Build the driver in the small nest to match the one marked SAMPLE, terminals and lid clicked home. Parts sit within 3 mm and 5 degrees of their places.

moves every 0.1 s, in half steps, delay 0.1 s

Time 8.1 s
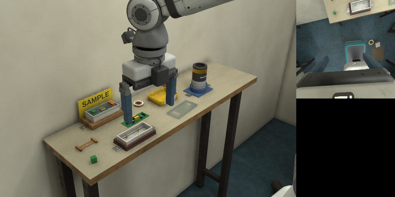C530 R502604405499600500577501564110e584516372

hold
B503500499
B512500498
B524500496
B534500494
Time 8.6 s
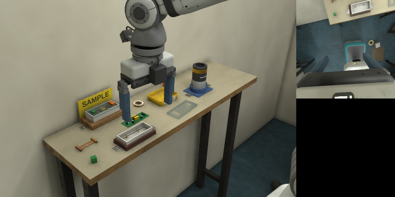C530 R500603407499600500577501564110e583516373

B540500491
B544499488
B544499488
B539499490
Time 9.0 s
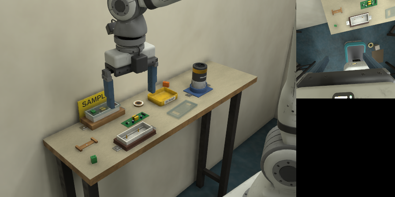C530 R489604422499600500578501562110e573516386

B531499491
B521498494
hold
hold
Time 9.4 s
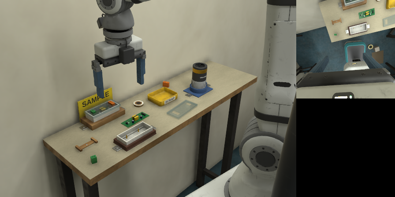C530 R483604433500600499579501561110e565516397

hold
hold
hold
hold
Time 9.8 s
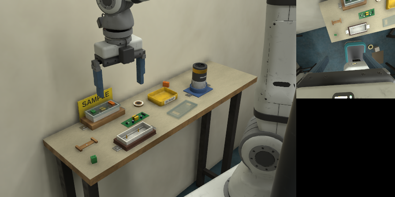C530 R483604433500600500579501561110e564516397

R501508510500492500460 B500500500
R502518524501480498460
R502534545501462498460
R504548562500448500500
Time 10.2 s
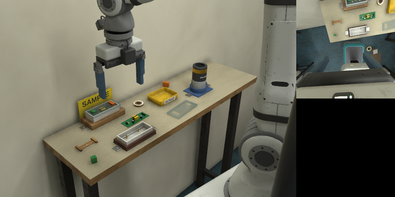C530 R483606436500600500573500569105e563516398

R503558575500440500460
R503562580500434500460
R506562579500432500460
R506562579500432500460
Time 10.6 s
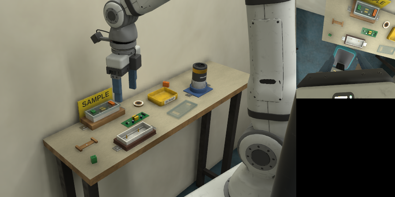C530 R484619452500600499534501594069e554517405

R505562581502434501467
R504562583502434501500
R505562581502432501500
R505562581502432501500
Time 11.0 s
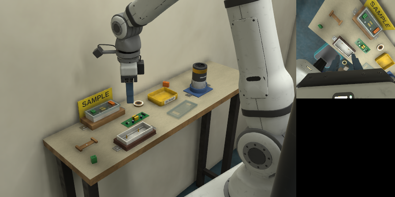C530 R486632469500600499486501599033e545521416

R505562581502432501500
R504562578500436500500
R504558566501444498500
R503552552503456499500
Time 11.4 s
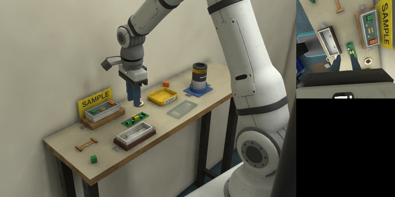C530 R487646486500600499441501581031e537528430

R501538531502472501500
R501524514502488501500
R500512504502496501500
hold
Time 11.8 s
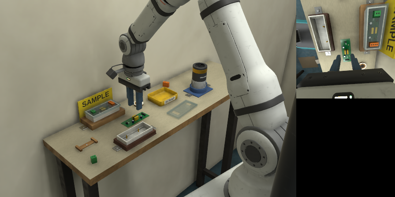C530 R487653492500600500428500569031e533533438

R500500500500500500500
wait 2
R501514503
R500530504
R498544503500498500500
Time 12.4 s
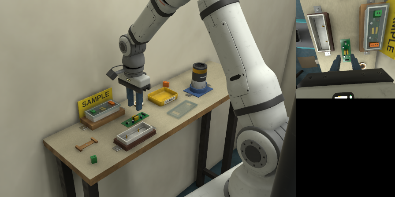C530 R487654492500600500428500569031e532534439

R499550502
R500540500
R500526500
R500512500
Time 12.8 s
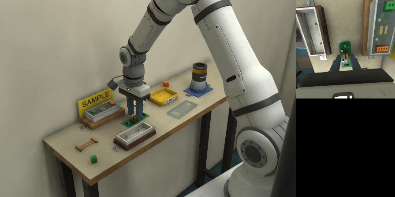C530 R487664493500600500427500569031e529538443

R500506500
hold
hold
hold
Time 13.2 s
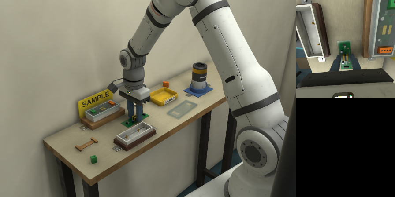C530 R487666493500600500427500569031e528539444

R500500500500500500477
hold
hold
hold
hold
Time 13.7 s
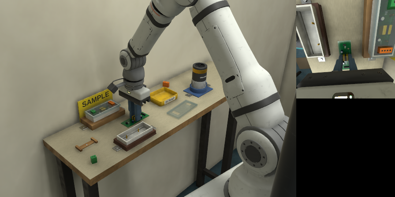C530 R487666493500600500427500569016e528539444

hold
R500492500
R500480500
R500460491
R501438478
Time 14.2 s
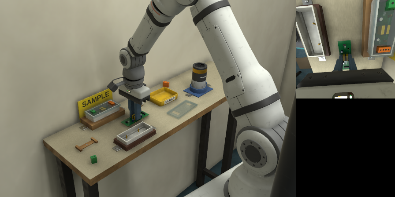C530 R487664493500600500427500569016e529538443

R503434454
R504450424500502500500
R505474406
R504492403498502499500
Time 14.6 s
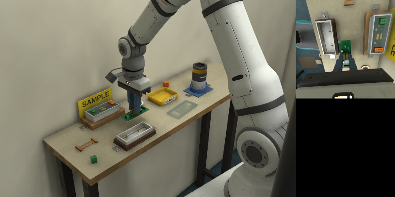C530 R487652483500600501428499569016e534530433

R504508420498502499500
R503520446
R502524471
R500522488
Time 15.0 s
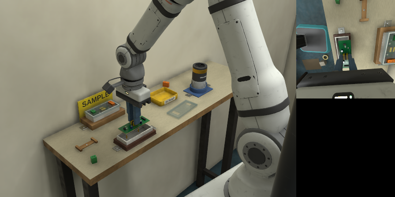C530 R488653466500600501428500570016e536526424

R499516497
R500508500
hold
hold
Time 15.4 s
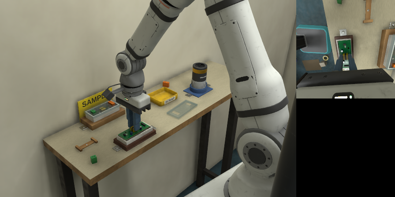C530 R488656465500600500428500570016e534527425

R502498501
R503496499
R503494499
hold
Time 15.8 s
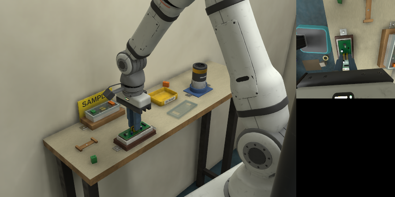C530 R488656465500600500428500570016e535527425

hold
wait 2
R500502500
R500506500
R500508500
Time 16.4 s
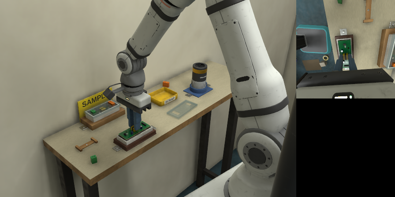C530 R488656465500600500428500570016e535527425

R500510500499498502500
R501510498
R500510500500500500500
R500510500
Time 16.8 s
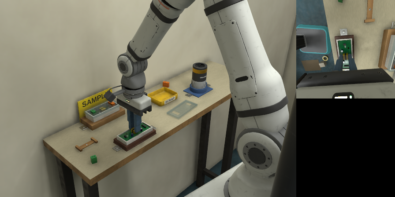C530 R488658465500600500428500569016e533528426

R500510500
R500510500
R500510500
R500510500
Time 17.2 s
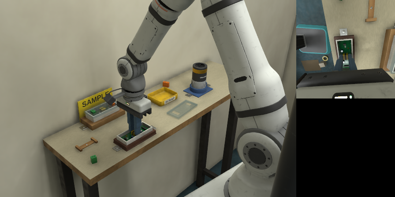C530 R488660465500600500428500569016e532528427

R500500500
hold
R500498500
hold
hold
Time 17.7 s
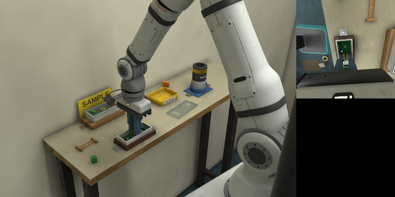C530 R488661465500600500428500569016e532529427

hold
R500488500
R500476500
R501474498
R501480498
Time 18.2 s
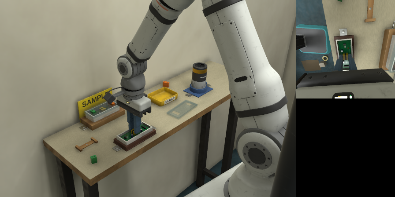C530 R488658465500600500428500569016e533528426

R500490500
R500494500
hold
hold
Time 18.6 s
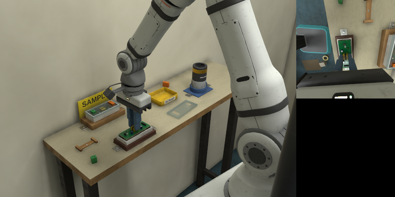C530 R488656465500600500428500569016e535527425

hold
R500502500
R500506500
R500508500
R500510500
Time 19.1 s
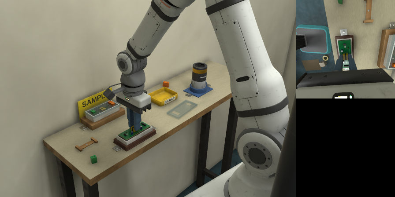C530 R488656465500600500428500569016e535527425

R500510500
R500512500
R500510500
R500510500
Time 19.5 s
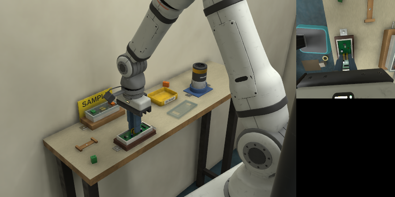C530 R488659465500600500428500569016e533528426

R500510500
R500510500
R500510500
R500510500
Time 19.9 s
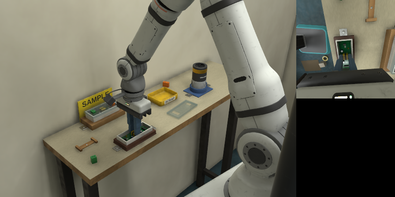C530 R488661465500600500428500569016e532529427

R500500500
hold
hold
hold
hold
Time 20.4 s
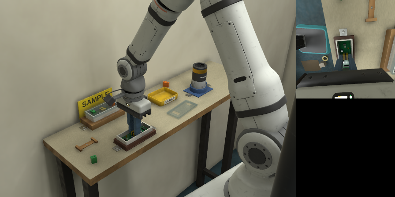C530 R488661465500600500428500569016e532529427

hold
R500488500
R500476500
R500474500
R501480498
R500488500
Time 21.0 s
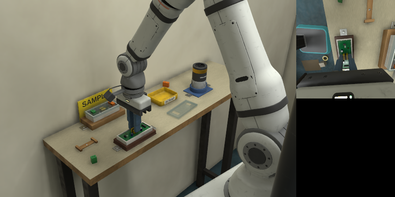C530 R488657465500600500428500569016e534527426

R500492500
hold
hold
hold
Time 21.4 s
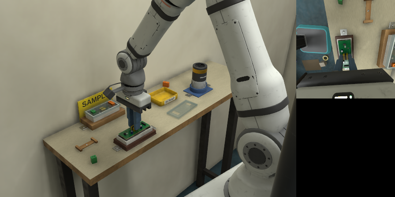C530 R488655465500600500428500569016e535527425

R500502500
R500506500
R500510500
R500510500
R500510500
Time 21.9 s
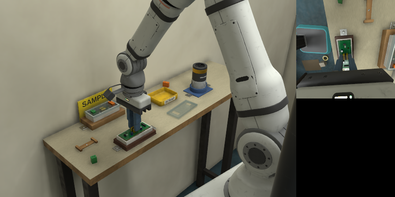C530 R488657465500600500428500569016e534527425

R500510500
R500510500
R500510500
R501510498
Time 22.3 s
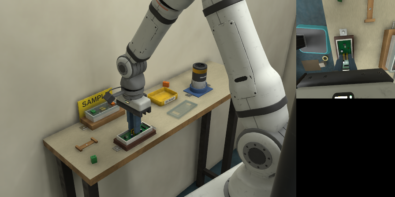C530 R488659465500600500428500569016e533528426

R500510500
R500510500
R500510500
R500500500
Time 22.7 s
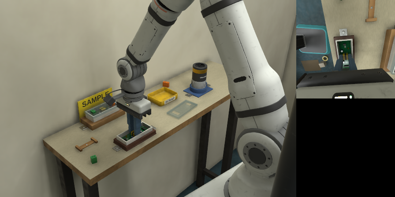C530 R488661465500600500428500569016e532529427

hold
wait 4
R500500500500500500510
R500500500500500500504
R500496500
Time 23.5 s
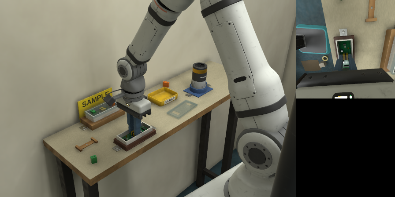C530 R488661465500600500428500569016e532529427

R500484500
R494470494500502500500
R475462472500508500500
R447464447500514500504
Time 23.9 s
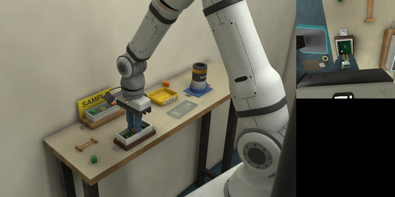C530 R488658465500600500428500570022e534527426

R432478429500518500500
R426492424500522500500
R423500420500522500500
R424502423499520502500
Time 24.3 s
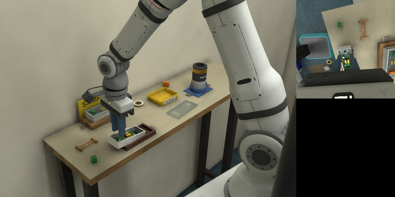C530 R475653451500600500438500578026e530527418

R436506434499518502500
R449512448499514502500
R468514468499510502500
R486514485
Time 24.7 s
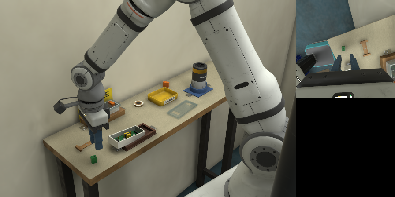C530 R461654437500600501449500586026e522529413

R496510495
R497506496
hold
R500500500
